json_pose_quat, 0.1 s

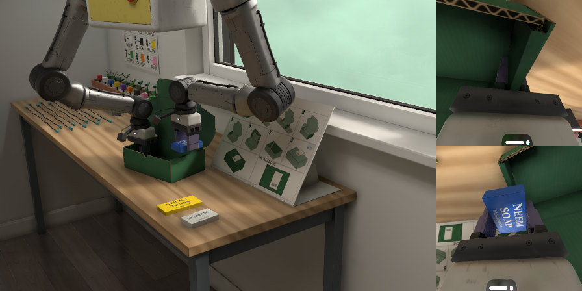R 159 36 899, 0 0 -100, 17 99 0, 54. L 168 280 805, 0 0 -100, -2 100 0, 9. Base. Camera -933 -1156 1421, 68 66 -31, 69 -73 -3
{"right": {"position": [0.159, 0.036, 0.899], "rotation": [0.001, 0.085, 0.996, 0.001], "gripper": 0.054}, "left": {"position": [0.168, 0.280, 0.805], "rotation": [0.002, -0.009, 1.000, -0.001], "gripper": 0.009}, "base": [0.000, 0.000, 0.000]}

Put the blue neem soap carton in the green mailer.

{"right": {"position": [0.168, 0.099, 0.895], "rotation": [0.001, 0.011, 1.000, 0.002], "gripper": 0.048}, "left": {"position": [0.168, 0.281, 0.805], "rotation": [0.002, -0.010, 1.000, -0.001], "gripper": 0.000}}
